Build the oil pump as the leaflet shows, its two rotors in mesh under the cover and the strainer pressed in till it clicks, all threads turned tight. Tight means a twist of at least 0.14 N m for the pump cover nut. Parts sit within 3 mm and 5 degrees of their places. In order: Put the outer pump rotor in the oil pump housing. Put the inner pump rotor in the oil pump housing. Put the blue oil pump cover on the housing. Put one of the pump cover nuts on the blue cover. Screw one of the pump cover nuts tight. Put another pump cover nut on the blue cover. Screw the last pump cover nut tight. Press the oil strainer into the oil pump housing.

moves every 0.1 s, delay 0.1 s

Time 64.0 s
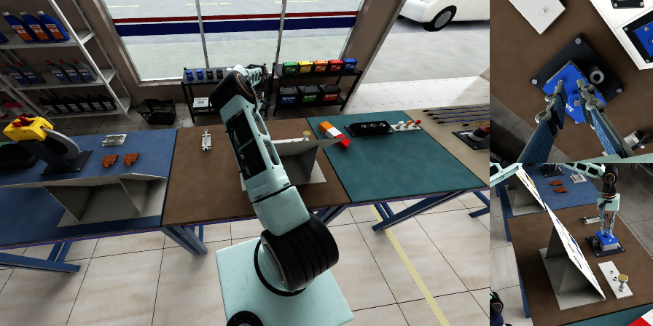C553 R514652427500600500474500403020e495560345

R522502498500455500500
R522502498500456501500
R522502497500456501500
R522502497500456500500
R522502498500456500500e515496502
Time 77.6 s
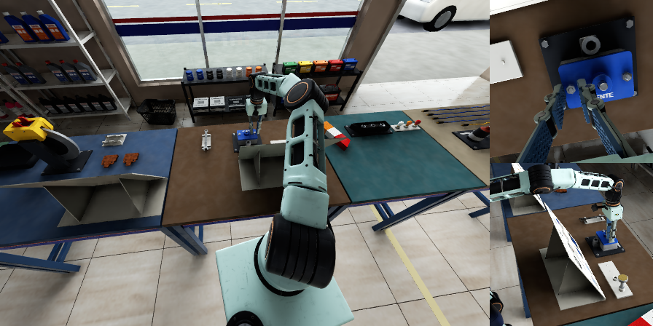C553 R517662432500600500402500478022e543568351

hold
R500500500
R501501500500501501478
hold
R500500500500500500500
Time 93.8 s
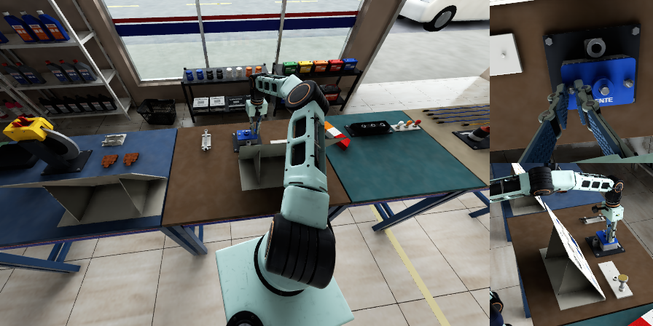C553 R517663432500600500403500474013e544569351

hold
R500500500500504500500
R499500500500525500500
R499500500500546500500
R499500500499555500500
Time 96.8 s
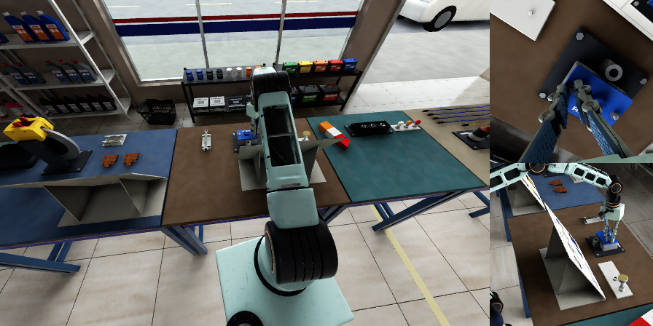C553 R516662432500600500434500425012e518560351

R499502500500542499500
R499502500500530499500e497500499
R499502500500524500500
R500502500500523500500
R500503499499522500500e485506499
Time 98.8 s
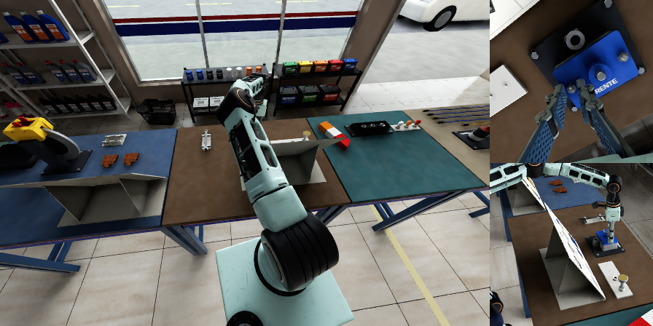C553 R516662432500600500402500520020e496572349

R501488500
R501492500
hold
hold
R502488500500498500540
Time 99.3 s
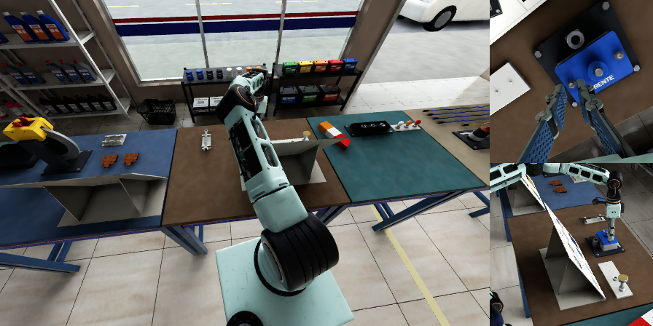C553 R516657432500600500402500519020e497570349

R507475499500494500500
R521472498500482500500e508486499
R535479497500469500500
R544487497500460501500
R548493495500457501500
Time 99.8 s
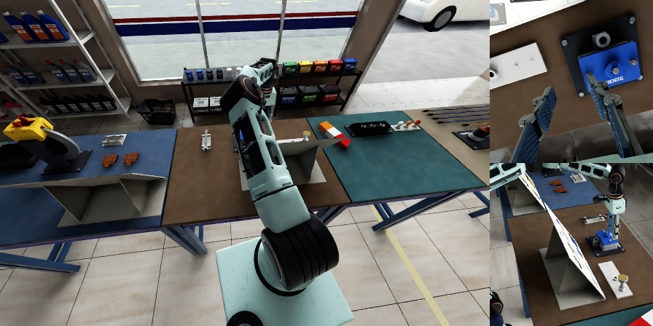C553 R527647431500600500401500484059e500564348

R548497495500457500500
R547497496500456500500
R548497496500455500500
R550497496500455500500e531500503
R549496495500456500500
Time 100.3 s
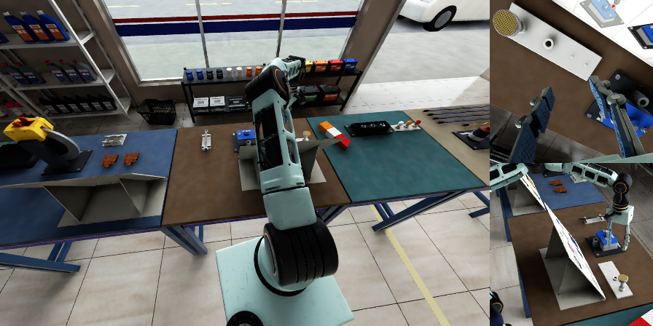C553 R554644428500600500446500416060e517559350

R547497496500457501500
R550496496500456501500
R548499496501457500500
R542507496501462500500
R535515497500468500500
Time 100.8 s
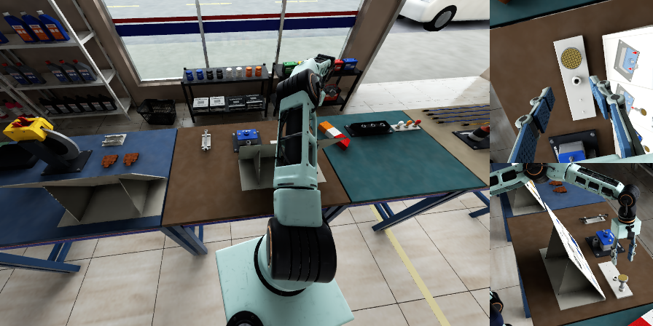C553 R581643426500600500525500403060e537561350

R522521498500480500500
R509522499501491500500
R501513500
hold
R500500500
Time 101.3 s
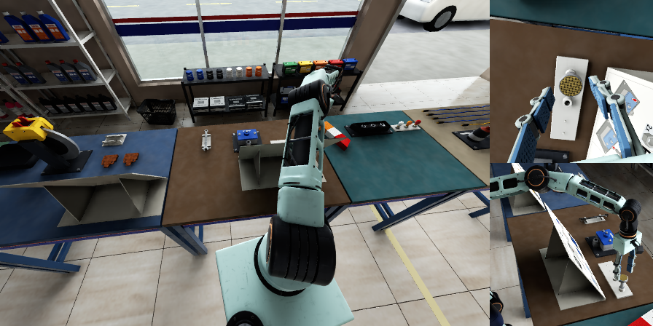C553 R589652425500600500549500413060e545567351

hold
R500501500
R499508501
R498515501
R498517500
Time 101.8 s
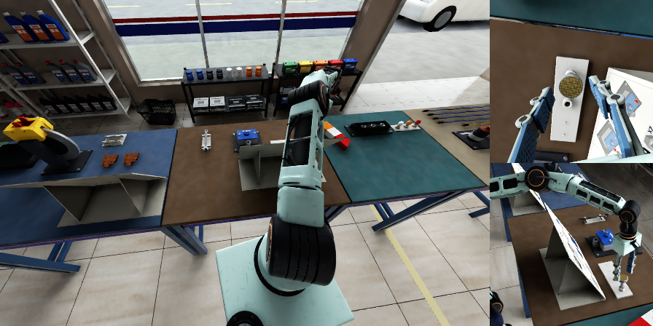C553 R589654425500600500548500412060e545567351

R499513500
R499507500
R500503500
hold
hold
R500500500500500500460
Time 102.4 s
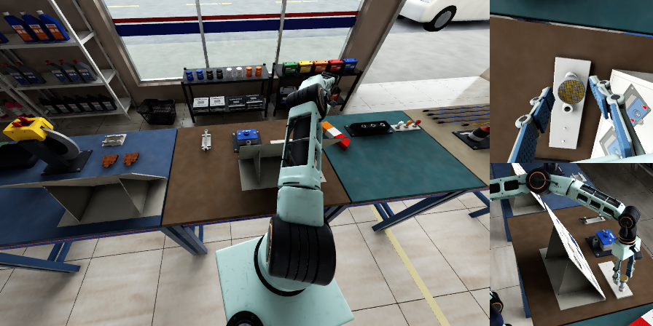C553 R588659425500600500548500412060e545570351

R500500500499500500460
R500500500499500500460
R500500500500500500460
R500500500501500500490
R500500500500500500490
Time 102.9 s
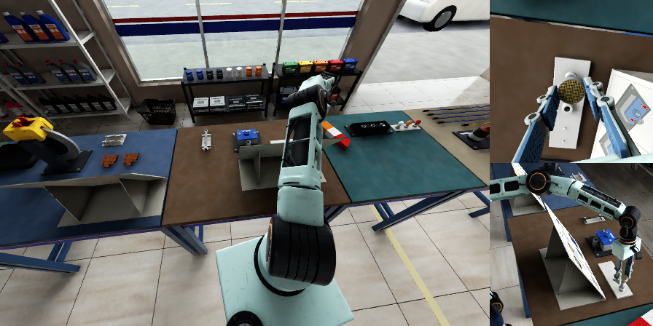C553 R588659425500600500548500412041e545570351

R500498501500500500490
R500488501
R497476500
R487468499e484479497
R475468497
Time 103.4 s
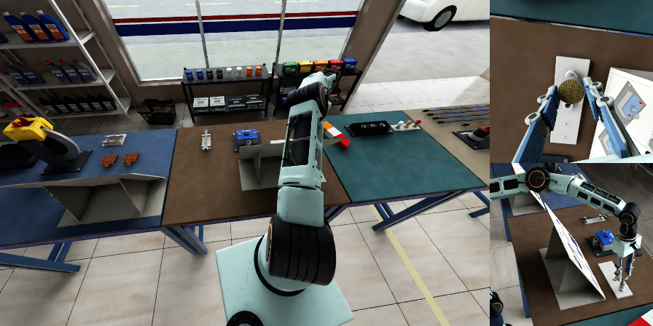C553 R588654425500600500548500412040e544567351

R462478495499500499500
R454489494
R449495494
R449495494
R449495494
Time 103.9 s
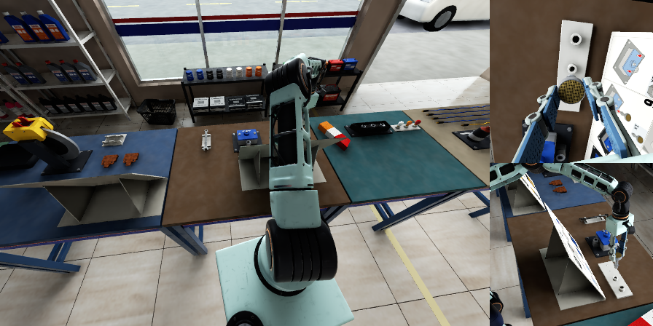C553 R567644423501600500548500412040e526553348

R449495494
R449496494e467489489
R449496493
R448496494
R450496494
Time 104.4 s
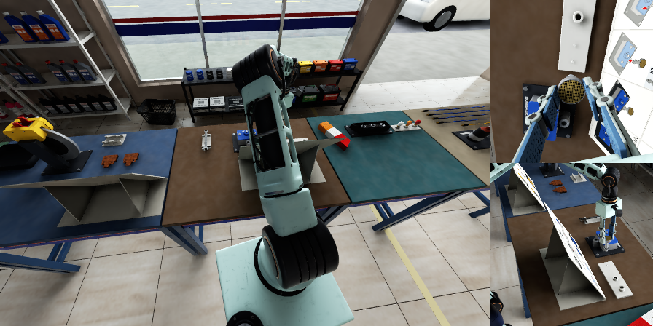C553 R538642420500600500548500412040e508545342

R450496494
R452498494
R460507495
R470516497
R483521498
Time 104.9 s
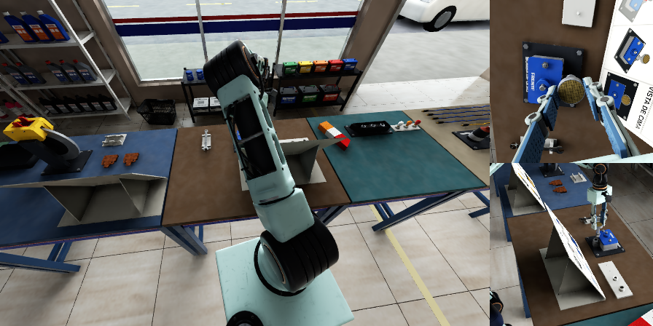C553 R512641417500600500548500412040e495542337

R493520499e492510502
R498511500e495507502
Re499502501
hold
hold
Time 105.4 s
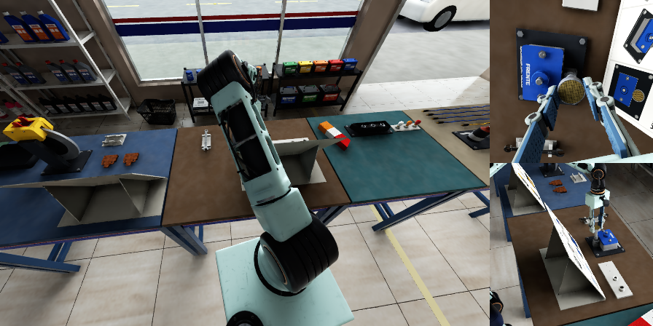C553 R507649416500600500548500412040e491546337

R498502501
R497505501
R498506501
R499506500
R500507500
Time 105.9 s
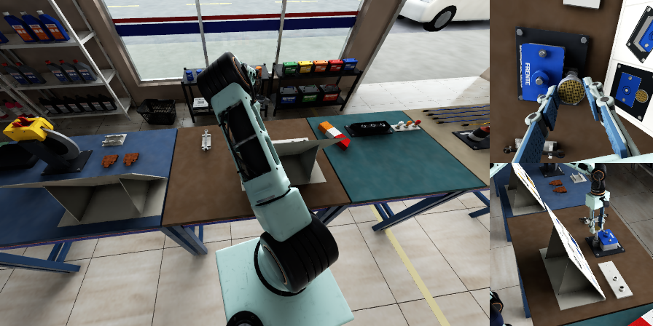C553 R506651417500600500548500412040e491548338

R500507500
R500504500
hold
hold
R500504500
R501508500
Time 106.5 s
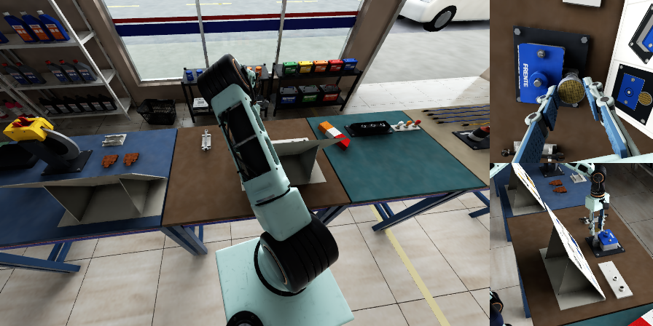C553 R506653417500600500548500412040e491548338

R501511500
R500513500
R500514500
R500514500
hold
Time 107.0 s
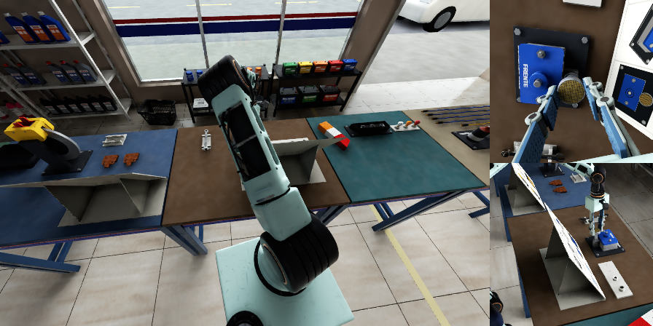C552 R506654418500600501548501412040e491549340

hold
R500509500
R500505500
R500501500
R500497500
hold
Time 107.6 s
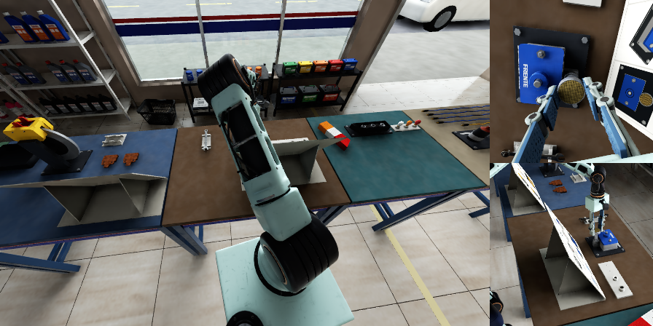C553 R506654417500600501548501412040e491548338

R500496500
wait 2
R500497500499500499534
hold
R500498500
hold
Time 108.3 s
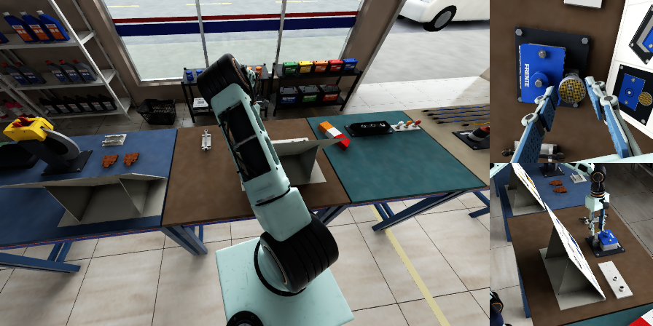C553 R506653417500600500548500412053e491548338

hold
hold
R500494500
R500481500
R499468500
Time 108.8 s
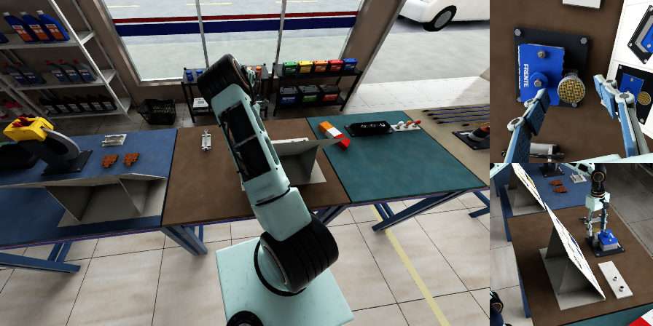C553 R507652417501600500548499412074e491548338

R499459500
R500459500
R500468500
R500480500
R499492500
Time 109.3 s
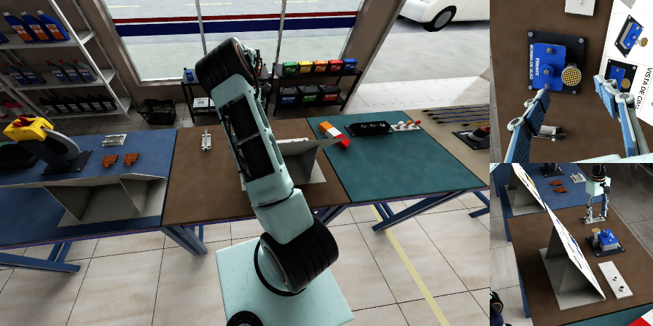C553 R506633417501600500548500412074e493540334

hold
hold
hold
hold
hold
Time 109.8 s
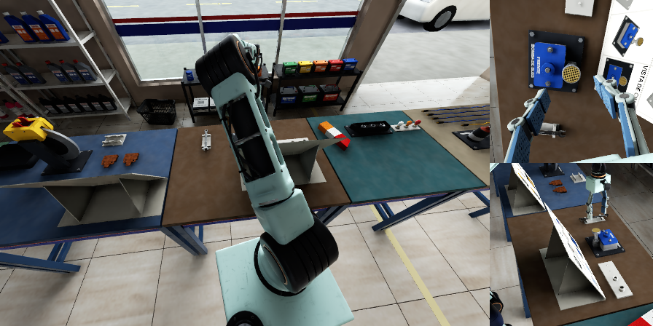C553 R506631417501600500548499412074e493539333

hold
hold
hold
hold
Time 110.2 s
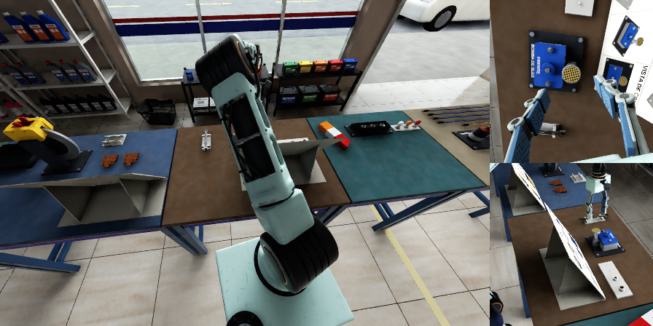C553 R506631417501600500548499412074e493539333

hold
hold
hold
hold
hold
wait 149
done
